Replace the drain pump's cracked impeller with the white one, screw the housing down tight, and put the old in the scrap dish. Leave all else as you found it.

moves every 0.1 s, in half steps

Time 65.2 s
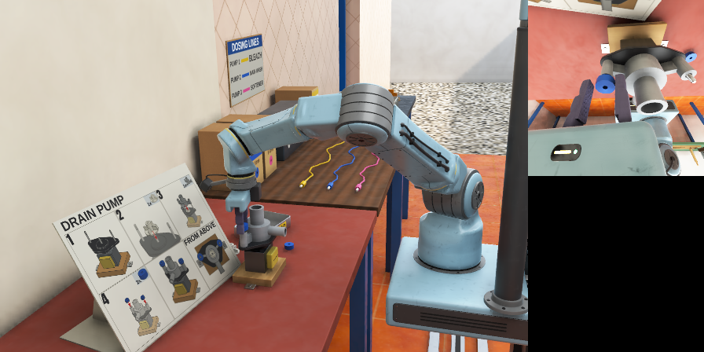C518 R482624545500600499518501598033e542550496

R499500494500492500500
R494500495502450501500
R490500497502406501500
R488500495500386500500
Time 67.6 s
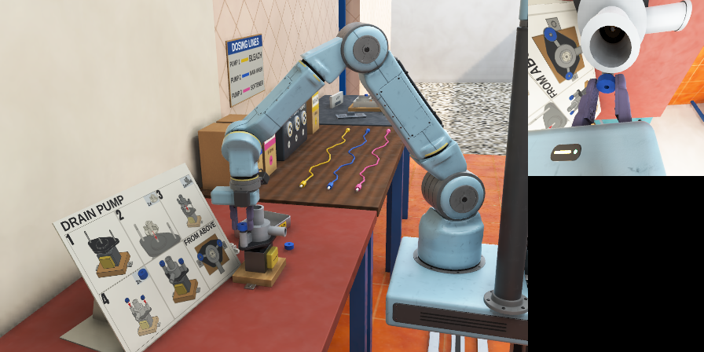C518 R485624541501600500599499487024e550524546

R497494510500390503500
R496492507500424503500
R497494503500468503500
hold
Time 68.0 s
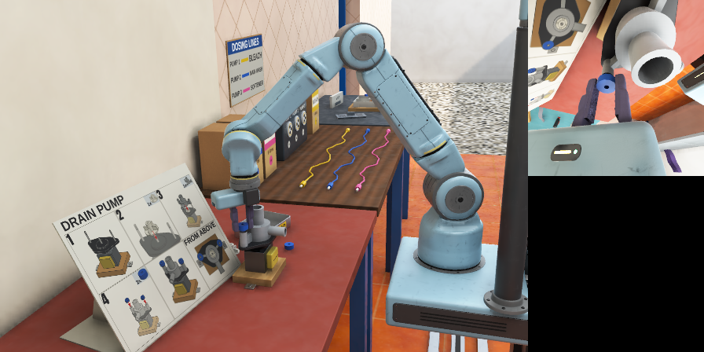C518 R484624543501600500591499542024e549524552

hold
R502496501499502502510
R504498501499510502508
R505500494499548502500
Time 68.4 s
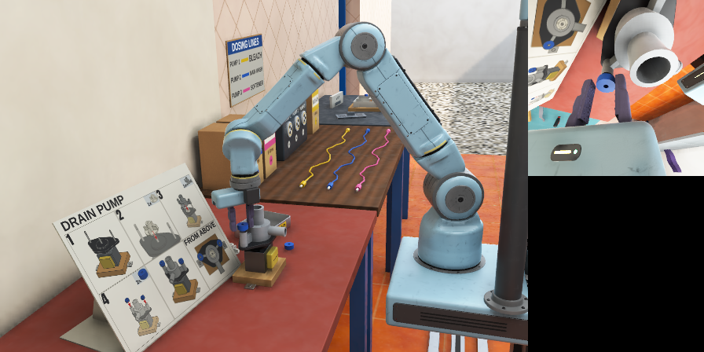C518 R485623543500600500592500540033e550524552

R505504488500588500500
R502502486500606500500
R499500486500610500500
R495500488500608500500e499504457
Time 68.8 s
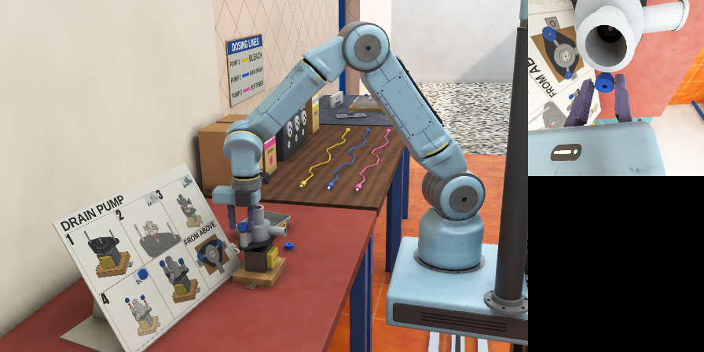C518 R485624540500600500594500467033e550524545

R492502488500610500500e497506456
R489500488500612500500e495508459
R488500493498614499500e494510461
R485502496498616499500
